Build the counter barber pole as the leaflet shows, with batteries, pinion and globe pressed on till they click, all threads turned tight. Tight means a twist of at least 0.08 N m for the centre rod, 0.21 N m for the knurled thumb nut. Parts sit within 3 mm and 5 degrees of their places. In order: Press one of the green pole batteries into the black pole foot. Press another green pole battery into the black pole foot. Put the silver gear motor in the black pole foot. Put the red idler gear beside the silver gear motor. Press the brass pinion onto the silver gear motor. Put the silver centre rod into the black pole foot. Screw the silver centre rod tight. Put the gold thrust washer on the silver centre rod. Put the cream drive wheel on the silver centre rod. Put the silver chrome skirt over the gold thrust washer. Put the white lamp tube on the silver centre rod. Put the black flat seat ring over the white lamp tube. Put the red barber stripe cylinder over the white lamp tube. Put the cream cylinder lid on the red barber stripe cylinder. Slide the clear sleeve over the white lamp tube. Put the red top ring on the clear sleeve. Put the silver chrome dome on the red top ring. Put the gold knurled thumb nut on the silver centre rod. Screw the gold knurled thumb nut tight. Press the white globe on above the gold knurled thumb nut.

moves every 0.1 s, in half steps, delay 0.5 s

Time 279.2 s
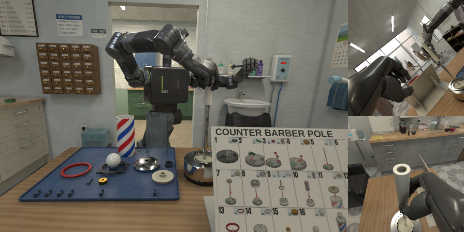C512 R531504411530580552588498453021t515530623i524566625m506565625r490543556l478542551e437465449 L596489483475571435536570562016t515469624i521438625m504438626r488438622l472435609e616502600

R496612502
R496612502
R496610502
R496606502
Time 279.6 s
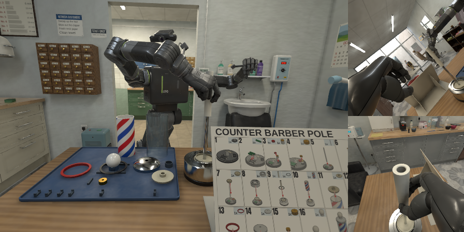C512 R531522411530580553588498453021t515530623i524566625m506565625r490543556l478542551e436473446 L596489483475571435536570562016t515469624i521438625m504438626r488438622l472435609e616502600

R496588502
R496568502
R496546502
R496530502
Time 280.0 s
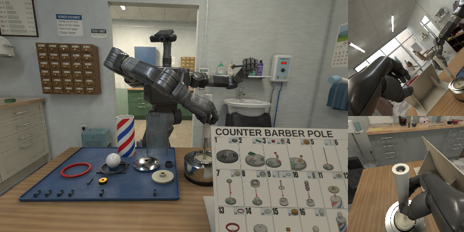C512 R531544411530580553588498453021t515530623i524566625m506565625r490543556l478542551e437485443 L596489483475571435536570562016t515469624i521438625m504438626r488438622l472435609e616502600

hold
R498504501t503513497
hold
hold
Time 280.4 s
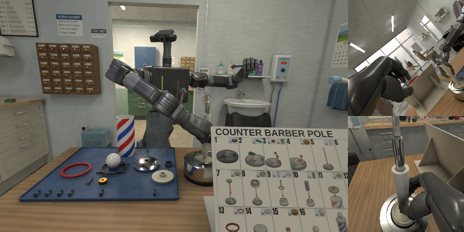C512 R531558411530580553588498453021t515530623i524566625m506565625r490543556l478542551e439494442 L596489483475571435536570562016t515469624i521438625m504438626r488438622l472435609e616502600

hold
Rt501510497i499493498m500496498
Rt500504499i500498499m500499499
Rt500499500i500501500m500501500
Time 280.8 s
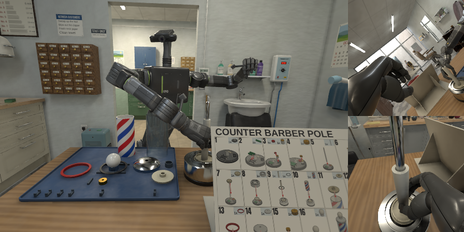C512 R531560411530580552588498453021t516530624i524566625m507565625r490543556l478542551e439495442 L596489483475571435536570562016t515469624i521438625m504438626r488438622l472435609e616502600

Rt500499500i500501500m500501500
Rt500498500i500502500m500502500
Rt500498500i500502500m500503500
Rt500494500i500506500m500507500r500499501l500499501
Rt500491500i500507500m500509500r500499502l501498503
Rt499492500r500498506l501498505
Rr500499504
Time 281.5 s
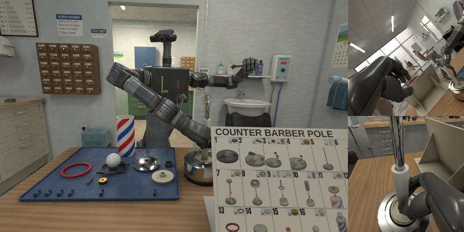C512 R531561411530580553588498453025t516527624i524569625m507567625r490543556l478542551e439495442 L596489483475571435536570562016t515469624i521438625m504438626r488438622l472435609e616502600

hold
Rr500498503l500500502
Rr500498503
Rr500499503l500500502
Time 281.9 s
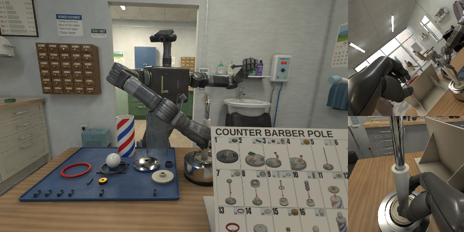C512 R531561412530580553588498453042t515519624i524576625m507576625r490541560l479539555e439495442 L596489483475571435536570562016t515469624i521438625m504438626r488438622l472435609e616502600

Rr500500502l500500502
R496496502
Rr500501501l501500502
Rr500501501
R496498497
R489498488
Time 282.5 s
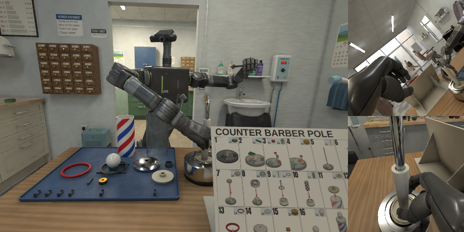C512 R531561411530580553588498453043t515518624i524576625m507576625r490539565l478539558e439495442 L596489483475571435536570562016t515469624i521438625m504438626r488438622l472435609e616502600

R484498477
R479498468
R477496464
R477498464
R480498470
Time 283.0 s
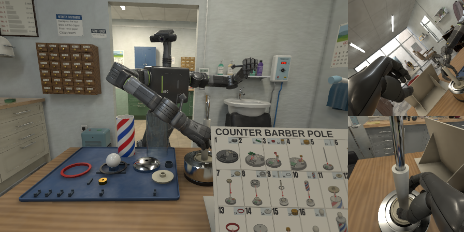C512 R530560411530580553588498453043t515518624i524576625m507576625r490540566l479539560e439495442 L596489483475571435536570562016t515469624i521438625m504438626r488438622l472435609e616502600

R485498480
hold
hold
hold
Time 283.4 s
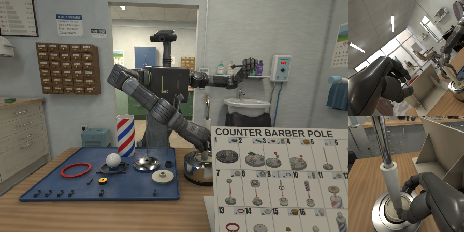C512 R527560404530580553588498453043t515518624i524576625m507576625r490540566l479539560e441498442 L596489483475571435536570562016t515469624i521438625m504438626r488438622l472435609e616502600

hold
hold
R500500500
hold
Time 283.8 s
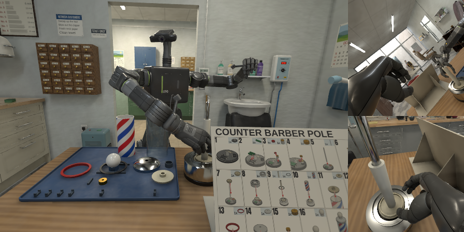C512 R525560402530580553588498453043t515518624i524576625m507576625r490540566l479539560e441499442 L596489483475571435536570562016t515469624i521438625m504438626r488438622l472435609e616502600

hold
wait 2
Rt500493501i500509500m500503500r500500501
Rt499476500i499527496m499518499r499501515l500499504
Rt500459492i498542489m499535494r497523541l499506528
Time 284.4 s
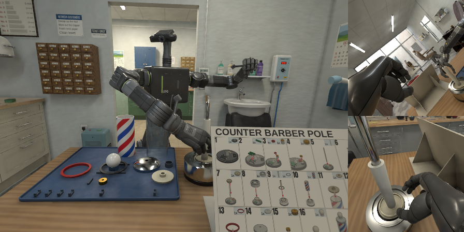C512 R525560402530580553588498453043t515518624i524576625m507576625r490540566l479539560e442499442 L596489483475571435536570562016t515469624i521438625m504438626r488438622l472435609e616502600

Rt500457484i497539486m498542488r496565545l494539544
Rt500469483i497527487m498535486r497582525l491580524
Ri499514491r500563500l492576499
Rt501495495m499510493l496544482
Rt501498498m500504497r501514492l499513488
R495496503498498501500t500503503i500496503m500497503r500502501l502495504
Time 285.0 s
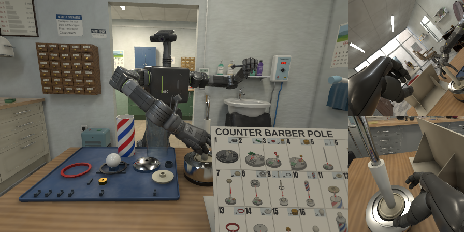C512 R525560402530580553588498453096t515480619i522616616m506609620r487562607l478545589e442499442 L596489483475571435536570562016t515469624i521438625m504438626r488438622l472435609e616502600

R482492505496490502500t500510508i500490508m500490509r500494507l501495505
R463486508495476503500t500512509i500488510m500488510r500489509
R440480511490460503500t500507506i500499500m500499500r500495503l499503497
R422476515487446502500t500504503i500499500m500500499r500497502l500501499
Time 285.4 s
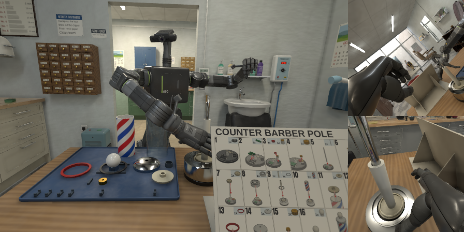C512 R525561402530580553588498453096t515464607i521630607m504630608r487628606l471619590e442499442 L596489483475571435536570562016t515469624i521438625m504438626r488438622l472435609e616502600

R410474517486438503500t500497498i500496502m500497502r500498501
R405478520485434501500t500499499i500497503m500495504r500498502
R403480521484432499500t500501500i500497503m500495503
R401486522484432499500t500503502i500498502m500498501l499501499
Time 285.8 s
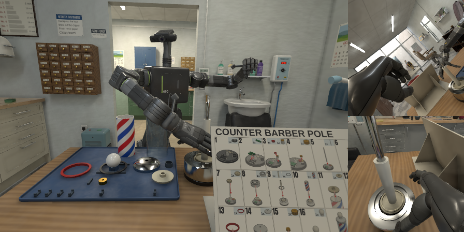C512 R519559403521582553594498465096t515475616i521620616m504620617r487619614l472614595e441498442 L596489483475571435536570562016t515469624i521438625m504438626r488438622l472435609e616502600

R401488522483432498500t500504501i500497501m500498501
R400494524485432497500t500501500i500499500m500500501
R400496524486432494500t500501500e465476502
R398500525487432493500t502499500i500501500
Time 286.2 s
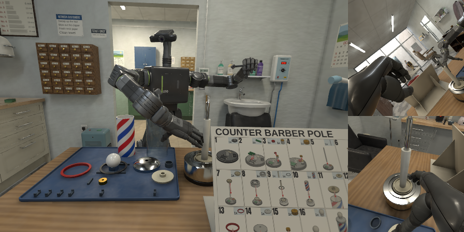C512 R502555406500588548600497506096t515475616i521618617m504618619r487618615l472613596e440497442 L596489483475571435536570562016t515469624i521438625m504438626r488438622l472435609e616502600

R399502523488434490500
R401508522489434488500t500500501
R404516523491434487500
R405524522491432487500t498500500
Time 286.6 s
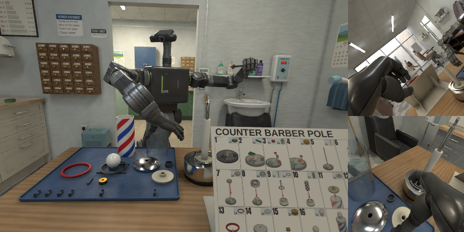C512 R481554410482593532585498553096t515478617i521616617m504617620r487617615l472612597e434494442 L596489483475571435536570562016t515469624i521438625m504438626r488438622l472435609e616502600

R412532521493434486500
R415540519494434485500
R418548520497434486500
R421554518499434485500e463506510
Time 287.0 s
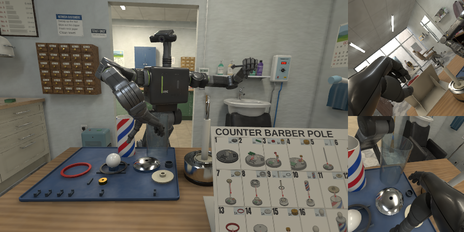C512 R465556413479596519559497581096t516477618i521616618m504617620r487617615l472612597e424490444 L596489483475571435536570562016t515469624i521438625m504438626r488438622l472435609e616502600

R427560515501436484500
R434562511501440484500
R446554510501450488500
R462538508501464493500
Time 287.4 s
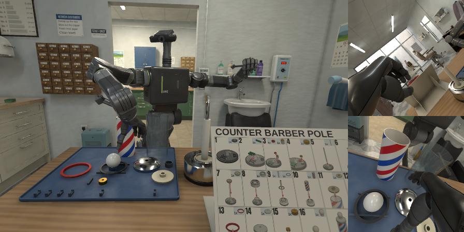C512 R449563417483598506519498598096t515477617i521616618m504617620r487617615l472612597e414491446 L596489483475571435536570562016t515469624i521438625m504438626r488438622l472435609e616502600

R480520506503480496500
hold
hold
hold
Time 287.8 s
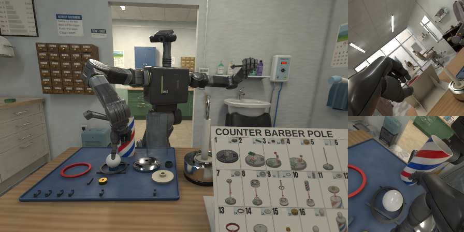C512 R436575419492600501480497598096t515477617i521616618m504617620r487617615l472612597e408493448 L596489483475571435536570562016t515469624i521438625m504438626r488438622l472435609e616502600

hold
hold
R501520497
R501544497497500499500
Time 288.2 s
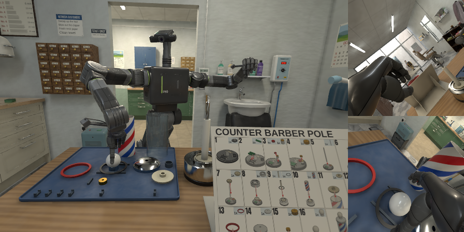C512 R434578420493600502471497596096t515477617i521616618m504617620r487617615l472612597e408494448 L596489483475571435536570562016t515469624i521438625m504438626r488438622l472435609e616502600

R503558496
R501554497e512540496
R501542497
R498534501
R500518500
hold
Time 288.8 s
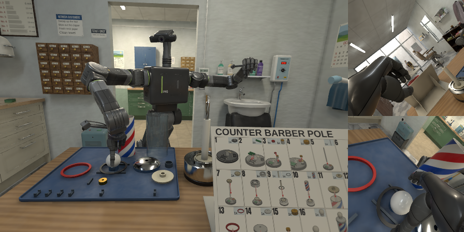C512 R434584419494600501471498596096t515477617i521616618m504617620r487617615l472612596e410498447 L596489483475571435536570562016t515469624i521438625m504438626r488438622l472435609e616502600

hold
Rt500503501i500497502m500496502r500497502l500494504
Rt500505503i500495503m500494503r500495503
Ri500495503m500494503r500495503
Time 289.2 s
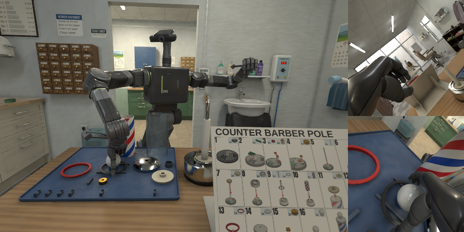C512 R434591419494600501471498596096t515477617i521616618m504617620r487617615l472613596e412503447 L595489483475571435536570562016t515469624i521438625m504438626r488438622l472435609e616502600

Ri500495503m500495503r500495503
hold
Rt500501500i500499500m499500500
Rt500505502i500498501m500499500r500495502l499500500
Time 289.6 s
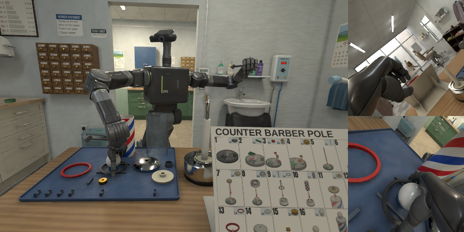C512 R435591418494600500471498596096t515480618i521614619m504614621r487615617l472606601e412503447 L596489483475571435536570562016t515469624i521438625m504438626r488438622l472435609e616502600

Rt500510503i500496501m500498500
Rt500511503i500495502m500497500
hold
Rt500508502i499492503m500494501r500498500l500501499
Ri499490503
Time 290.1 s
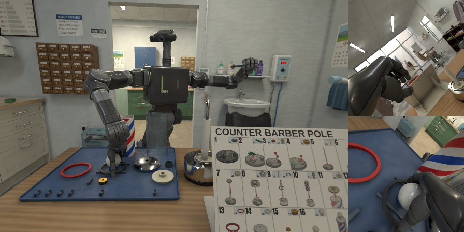C512 R435591418494600500471498596096t515483620i521610622m504610624r487609620l473603603e412503447 L596489483475571435536570562016t515469624i521438625m504438626r488438622l472435609e616502600

hold
R498500501t499506502i500492503r500498501
Ri500494502
Ri500493502
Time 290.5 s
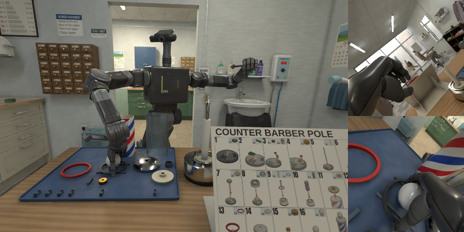C512 R435591419494600500471498596096t515486622i521610622m504610623r487605621l473600605e412503447 L596489483475571435536570562016t515469624i521438625m504438626r488438622l472435609e616502600

R500502500t499507502i500495502m501497501r500501500
Rt499506501i500497501m501498501r500501500
Rt499504501
Rt499502500i500497501m500498500
hold
Ri499496502m500497501
Rt500506501i499494502m500496501
Rt500508502i499492502m500495501
R500498500t499506502
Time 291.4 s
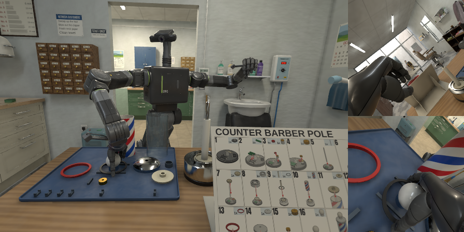C512 R435591418494600500471498596096t515485621i522610622m504610623r487605622l473599605e412503447 L596489483475571435536570562016t515469624i521438625m504438626r488438622l472435609e616502600

Rt499506502
R500492500t499508502i500493503
R498486501m500497501
R498476501
R498462501t499504501i499494502
R500452500t500502501i499495502m500496501
R498444501t500501500m500497500
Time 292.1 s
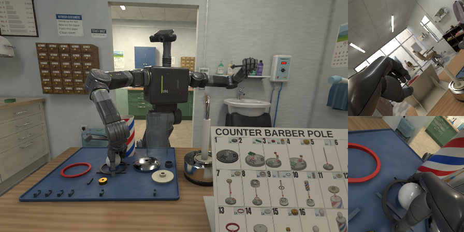C512 R435591418494600500471498596096t515485621i521609622m504609624r487605622l473600605e412503447 L596489483475571435536570562016t515469624i521438625m504438626r488438622l472435609e616502600

R500444500t500501500i500497501r500501500
R501442502i500498500m500499500
R505436502499494503500t500501500i500499500
R513428500499482503500t500503501i500497501
